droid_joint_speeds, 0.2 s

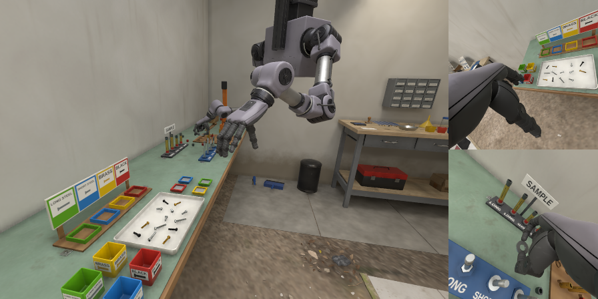R joints -18 12 107 -15 -62 49, 366 -391 106, 0 0 -100, 79 -62 0, 13, tips 15 27 108, 23 65 109, 5 44 65, -12 42 57, -28 40 52. L joints 25 25 91 25 -79 1, 593 425 283, 0 0 -100, -100 0 0, 96, tips 15 12 123, 26 -105 124, 5 -106 125, -16 -106 122, -40 -102 103. Torso joints 647. Base. Camera 907 911 464, -46 -83 -31, -88 48 2

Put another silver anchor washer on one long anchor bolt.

[-0.13, 0.20, 0.35, 0.44, 0.02, -0.57, 1.00, 0.000, 0.000, 0.000, 0.000, 0.000, 0.000, 0.000, 0.000, 0.000, 0.000, 0.000, 0.000, 0.000, 0.000, 0.000, 0.01, 0.00, -0.01, 0.00, 0.00, 0.00, 0.00, 0.000, 0.000, 0.000, 0.000, 0.000, 0.000, 0.000, 0.000, 0.000, 0.000, 0.000, 0.000, 0.000, 0.000, 0.000, 0.000, 0.000, 0.000, 0.00]
